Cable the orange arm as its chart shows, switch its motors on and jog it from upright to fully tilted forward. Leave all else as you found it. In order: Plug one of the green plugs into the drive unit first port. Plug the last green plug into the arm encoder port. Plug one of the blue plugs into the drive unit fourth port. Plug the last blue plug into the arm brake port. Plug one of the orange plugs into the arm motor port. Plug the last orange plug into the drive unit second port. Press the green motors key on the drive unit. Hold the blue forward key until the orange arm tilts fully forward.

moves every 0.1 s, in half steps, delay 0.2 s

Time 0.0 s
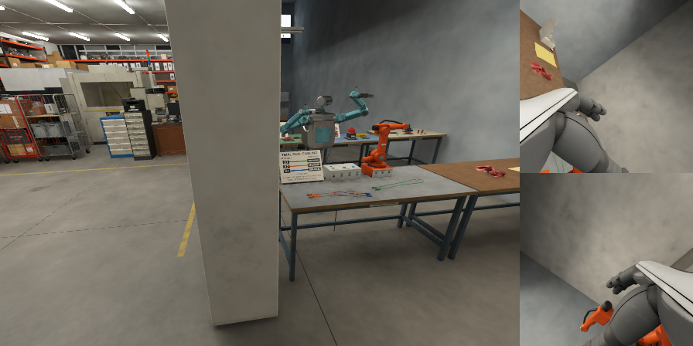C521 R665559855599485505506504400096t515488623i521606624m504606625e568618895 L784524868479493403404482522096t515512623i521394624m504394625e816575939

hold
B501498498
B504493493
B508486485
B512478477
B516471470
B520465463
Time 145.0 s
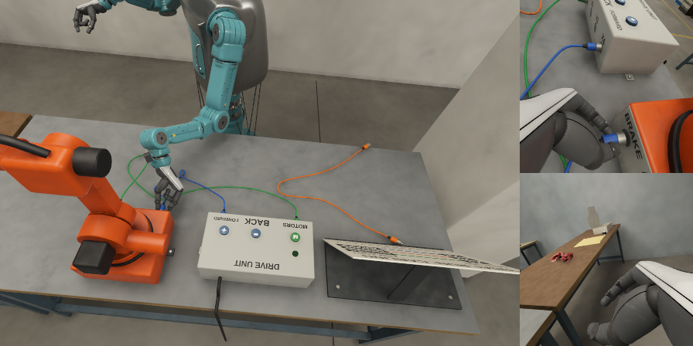C555 R321672551488558419401500515017t515525624i515569626m507543574e391680637 L435709359462557427413450506002t514464623i516439625m507455563e469697451

hold
hold
L498498494
L498498501
L500500503
L501500504e510502500
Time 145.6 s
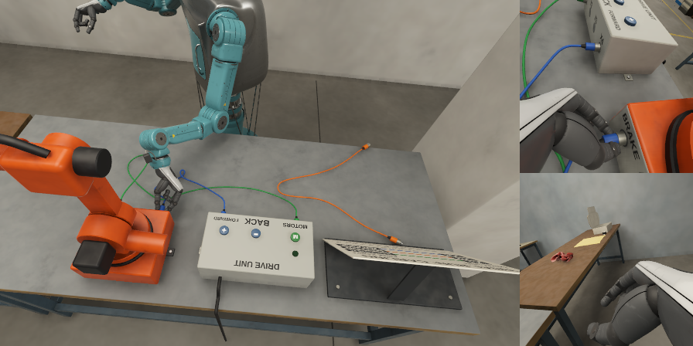C555 R321672551488558419401500515017t515525624i515569626m507543574e391680637 L435709359462557427413450506002t515464623i516439625m507455563e469697450

hold
Lt502478491i504524489
Lt502475489i504527487
Li505527488
hold
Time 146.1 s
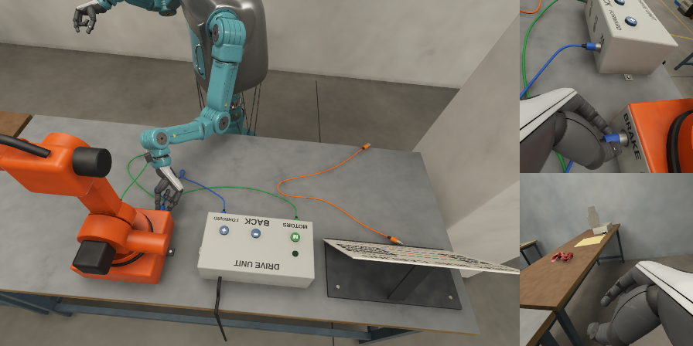C555 R321672551488558419401501515017t515525624i515569626m507543574e391680637 L435709359462556426413450507003t516465623i515439625m507455563e470697451

Lt500487496i501514495
Lt499500500i499500500
Lt500501500i500499500
Lt500501500i500499500
Lt500502499i500499499
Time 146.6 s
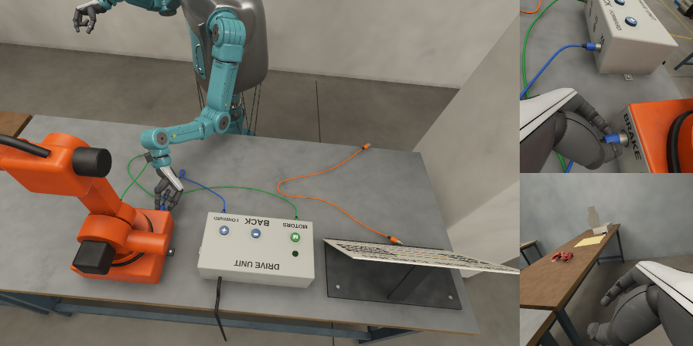C555 R321672551488558419401500515017t515525624i515569626m507543574e391680637 L435709359462556426414450507005t515466624i515438626m507455563e470697451

Lt500502500i500498500
Lt500508500i500493500m500501504
hold
Li500497500m500502508
Lt500502501m499501507
L506492511m499500506
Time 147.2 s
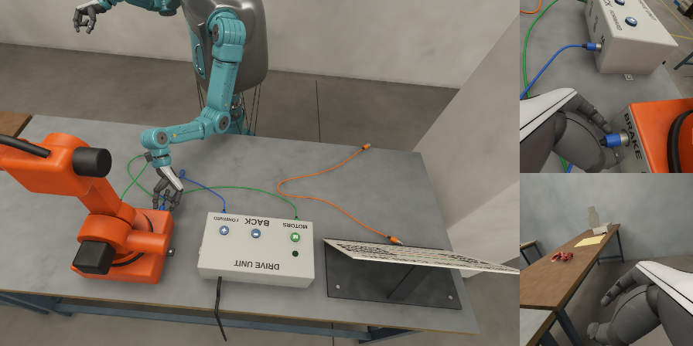C555 R321672551488558419401501515017t515525624i515569626m507543574e391680637 L435709360462556426414450507015t515473624i515431625m507456566e470697451

L514478527m500500502
L520462543499500498500m500499502
L519450549499498496500
L516438551498498491500e496506514
L515426553497500490500e468504521
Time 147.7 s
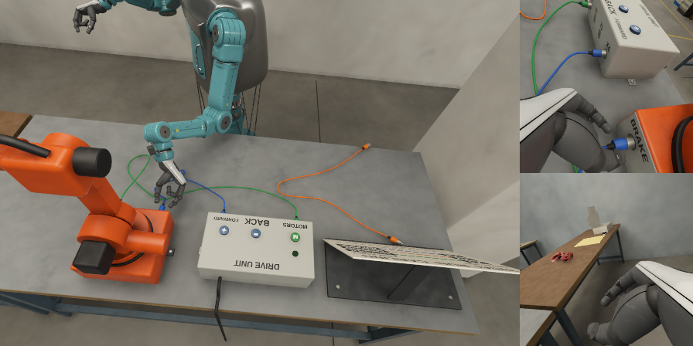C555 R321672551488558419401501515017t515525624i515569626m507543574e391680637 L438705365462556426413450507017t515475625i516431626m506457573e472699453

L510436544497500490500e459502523
L505466522e473500511
hold
hold
L500500500
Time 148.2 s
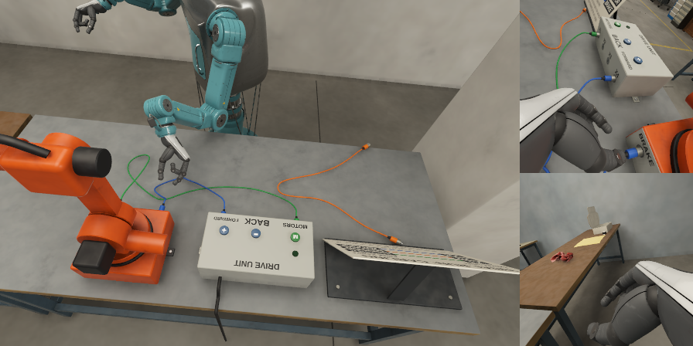C555 R321672551488558419401501515017t515525624i515569626m507543574e391680637 L441691376466557425410457508017t515475625i516431626m506456574e467700458

R502502493 L498498504500502500500
R513510459500496500500t500503500i500495499 L486494514499514496500
R527518419498492501500t500501500i500499500 L471492524499528493500
R533520398498490501500t500503500i500497500 L464490529497536493500
R533520395497490500500t500499500i500502500 L463488530497538493500
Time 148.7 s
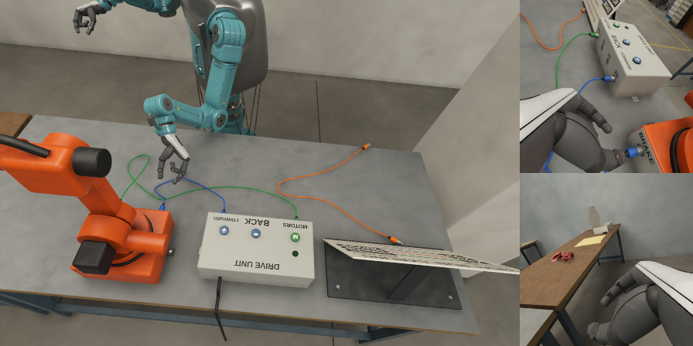C555 R322672548489558419401501514015t515525624i515568625m507543574e391681634 L440690377464557426410458511017t515475625i516431626m506456574e467700458

R532522397497490500500 L463486530497538493500
R532522397498490501500 L462486529497538493500e521502501
R535522397498490501500 L460488527495538494500e522502498
R535522397497490500500 L459488526496538495500e519502498
R533522398497490500500 L457488527496538495500e514502499
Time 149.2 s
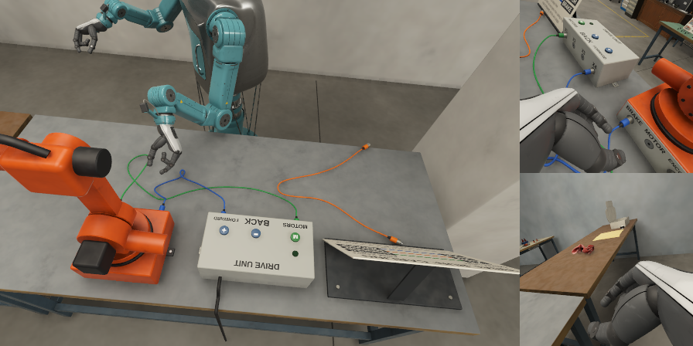C555 R331678521496557418400500505015t515525624i516568625m507543574e388690614 L430687385446558439416465542017t515475625i516431626m506456574e472702460

R532522397498490501500 L456486525493536495500e513500497
R533522398500490500500 L458488524493536495500e513500494
R535522397499492498500e503500425 L456488523493538495500e512498493
R533520395497492500500e488486438 L455488524495538497500e511498491
R531520402497490500500e475474451 L456488525493538498500e510496490
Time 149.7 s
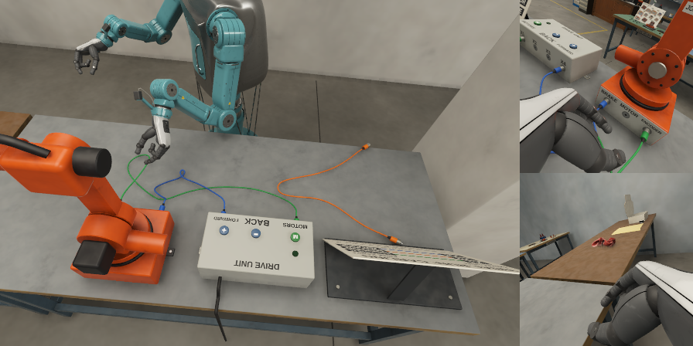C555 R339684493504556417400500496016t515525624i516569625m507543574e388693594 L418684393431559457433472569017t515475625i516431626m506456574e475702459

R519514441e480480472 L456488525493538498500e511496488
Re491492492 L456488525493536498500e510496487
R500500500 L457486527492536499500
L459486528492538499500
L462488529492538499500
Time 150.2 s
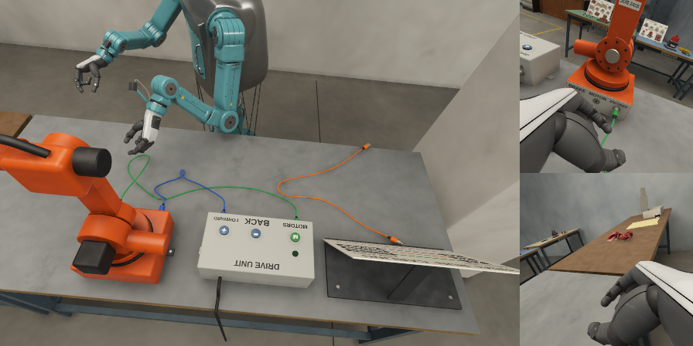C555 R345688474509555417401500490016t515525624i516569625m507543574e385689583 L406681400422559478459479589017t515475625i516431626m506456574e478701456

L463488530493538501500
L465488533493538501500
L468488537493536501500
L468488537491536502500
L467486535491538502500
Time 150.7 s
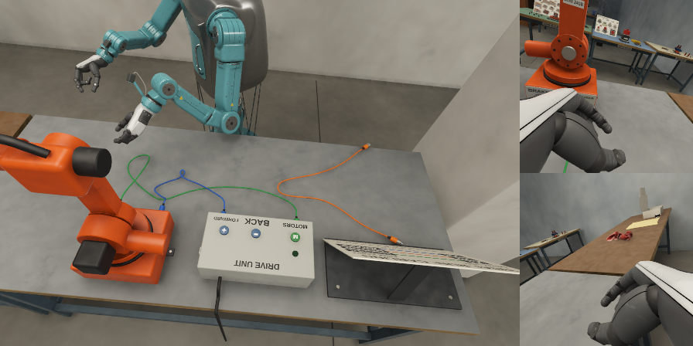C555 R345688475509554417401500490016t515525624i516569625m507543574e385689583 L396677409419559501491486599017t515475625i516431626m506456574e479699453

L465486533493538503500
L465488533493536503500e504486476
L464490535493536503500
L462488533493538503500
L461486532494538505500
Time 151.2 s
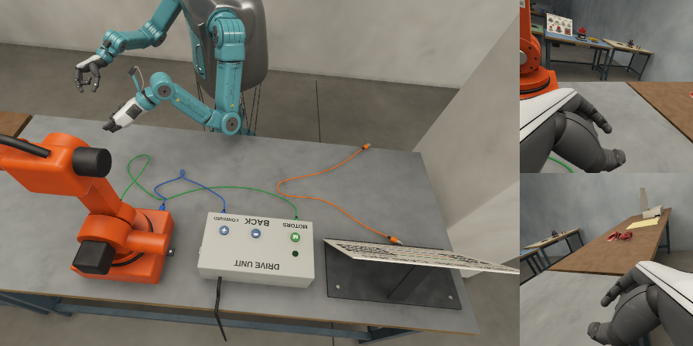C555 R345688475509554417401500490016t515525624i516569625m507543574e385689583 L387674420422558523524493597017t515475625i516431626m506456574e480697448

L464488529494534505500
L477492519497522503500
hold
hold
hold
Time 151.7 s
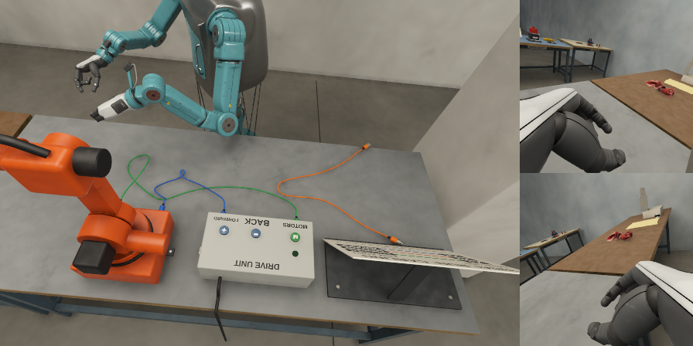C555 R345688475509554417401500490016t515525624i516569625m507543574e385689583 L378671428430558542551500586017t515475625i516431626m506456574e478693443

hold
B500501502
B499502506
B499503511
B499504518
B499506525
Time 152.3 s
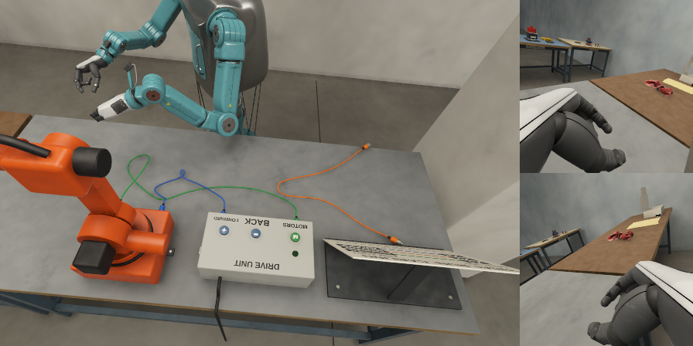C555 R346688473509554417401501489016t515525624i516569625m507543574e385689582 L379671427430558542551500586017t515475625i516431626m506456574e479693442

R500500500 B498507531
B498508536
B498510541
B497512547
B496513553
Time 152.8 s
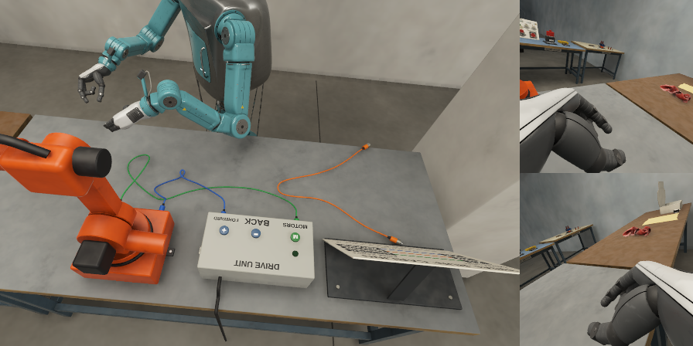C555 R357688458518554418402500479016t515525624i516569625m507543574e384689570 L394671416426558535542500591017t515475625i516431626m506456574e491693441

B496513558
B496514562
B496515565
B496517569
B495517573
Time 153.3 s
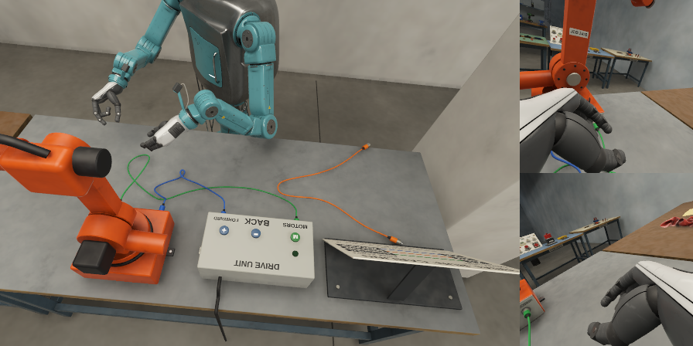C555 R379688434532554423408500462016t515525624i516569625m507543574e387689546 L424671399421558521525500597017t515475625i516431626m506456574e518693441

B495518576
B495519579
B494519581
B494519583
R500498503498500501500 B494520584
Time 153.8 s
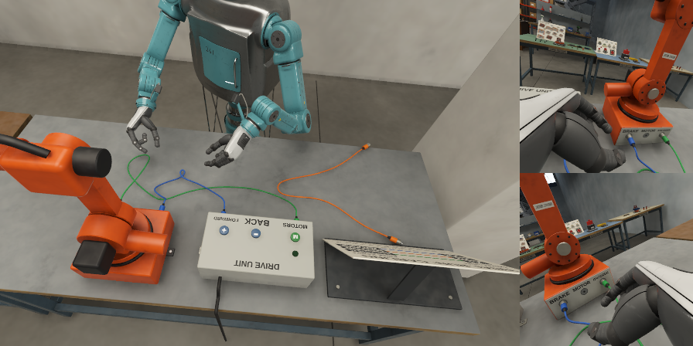C555 R426688403554554436423500436016t515525624i516569625m507543574e398689514 L479671382418558496495500600017t515475625i516431626m506456574e553693450

B494520584
B494520584
B494520585
B494519585
B494519583
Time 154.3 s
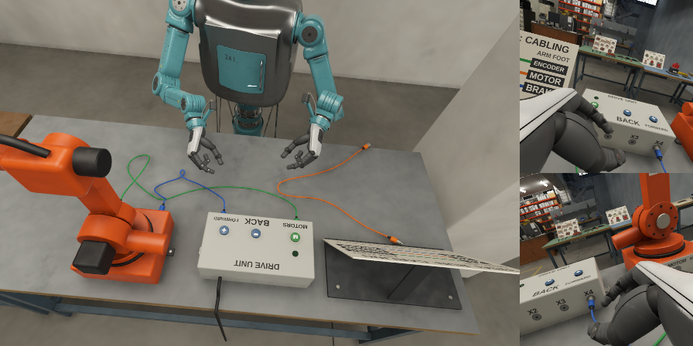C555 R482688387571555456447500415016t515525624i516569625m507543574e421689484 L540671384424558471464499593017t515475625i516431626m506456574e589693472

R500500500 B495519581
B495519579
B495518577
B495517574
B495517571
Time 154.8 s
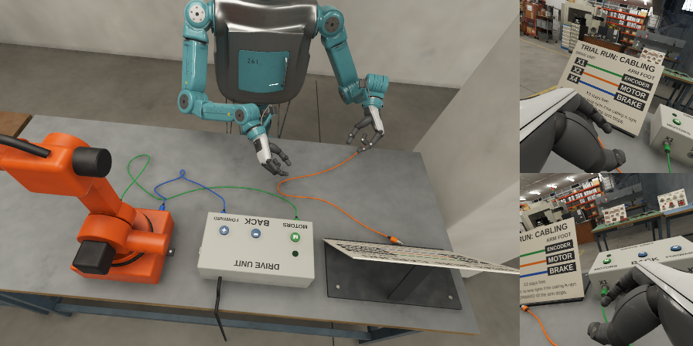C555 R540688389581555480476500403016t515525624i516569625m507543574e451689463 L595671405437558448437499577017t515475625i516431626m506456574e615693503

B496516567
B496515563
B496514558
B497513554
B497511549
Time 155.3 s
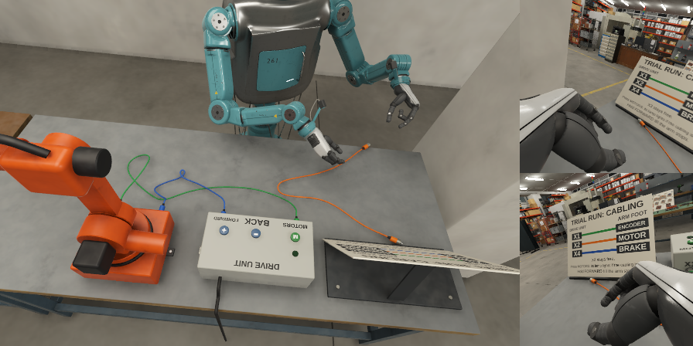C555 R586688405584555502503500400016t515525624i516569625m507543574e481689453 L635671435452558434419499558017t515475625i516431626m506456574e628693535

B497510544
B498509538
B498508532
B499506526
B499505520
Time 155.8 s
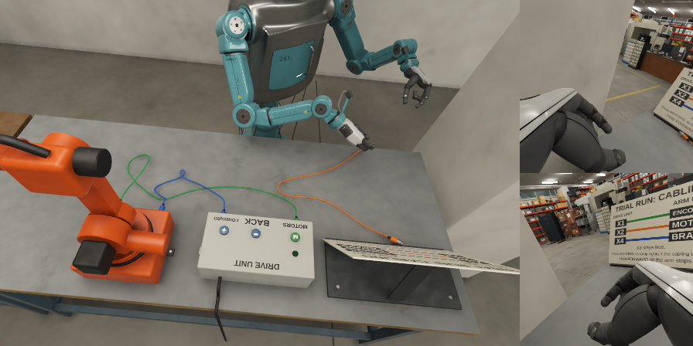C555 R612688421582555516519500402016t515525624i516569625m507543574e502689451 L656671459464558427410500544017t515475625i516431626m506456574e632693558

B499503514
B499502507
hold
hold
hold
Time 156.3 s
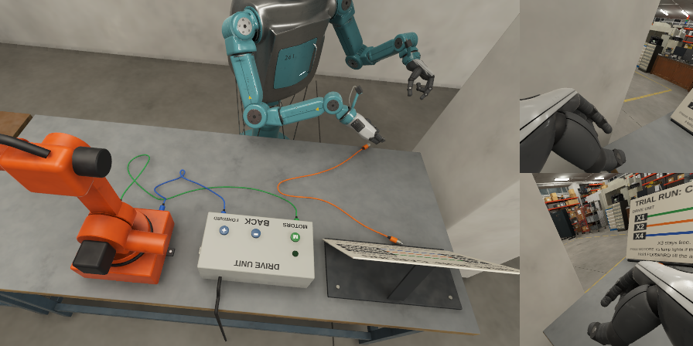C555 R624688431581555523527500404016t515525624i516569625m507543574e511689451 L664671471470558424407500536017t515475625i516431626m506456574e633693567

hold
hold
R470520527498492501500
R442538552500484503500
R427548565500480503500
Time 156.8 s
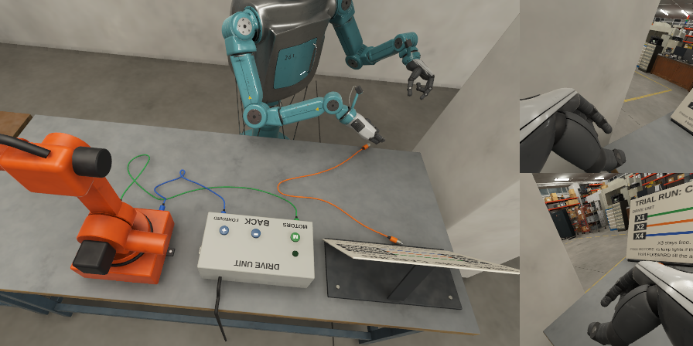C555 R624688431581554523528500404016t515525624i516569625m507543574e510689451 L664671471470558424407500536017t515475625i516431626m506456574e633693567

R427546565500480503500e414518508
R428548567500480503500e413510507
R433544560500482503500
R456528538500488503500
R484512515
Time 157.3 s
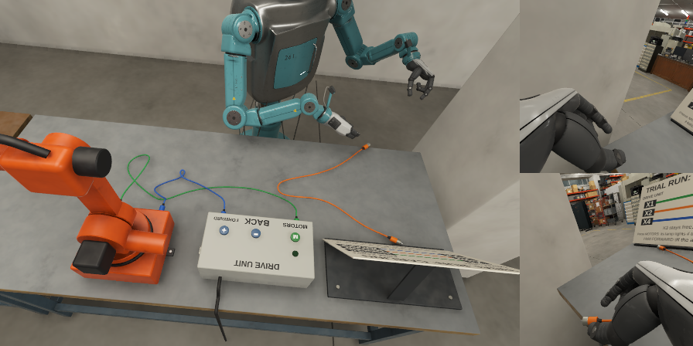C555 R605700449574557535543500410016t515525624i516569625m507543574e490695454 L664671471470558424407500536017t515475625i516431626m506456574e633693567

R500502503500498500500
hold
hold
R531508490502492499500
R561516484502484499500
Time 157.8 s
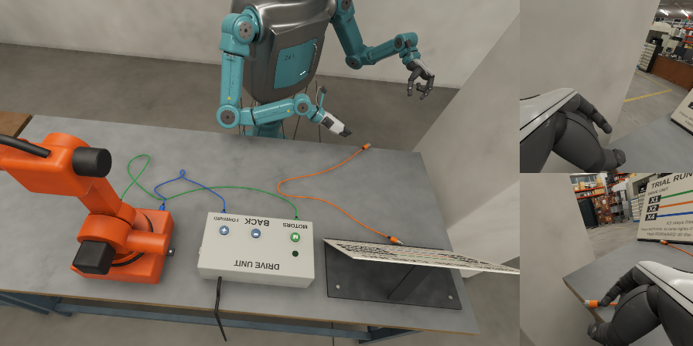C555 R601703452573557538547500412016t515525624i516569625m507543574e484695455 L664671471470558424407500536017t515475625i516431626m506456574e633693567

R576518482502480499500
R569516483502480499500
R544508487502486499500
R518502493
R503500500
